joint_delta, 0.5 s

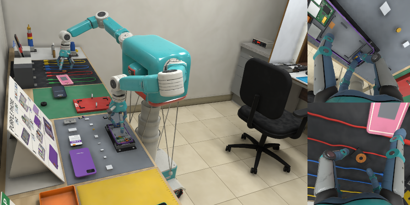R joints 70 105 -86 99 107 -63 43, 382 -560 36, 5 7 -100, 80 -60 0, 62, tips 0 -38 123, 92 0 112, 0 38 123, -92 0 112. L joints 93 73 -94 132 -90 70 71, 352 247 42, 1 0 -100, 99 -12 1, 13, tips 0 13 123, 75 0 122, 0 -13 124, -80 0 120. Torso joints 335. Base. Camera 833 1233 740, -50 -73 -46, -85 52 11

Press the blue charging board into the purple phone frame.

R501498500499500498501500t500500500i504500496m500500500r496500496 L483491493495478490505487t500491495i500500500m500513493r496500498
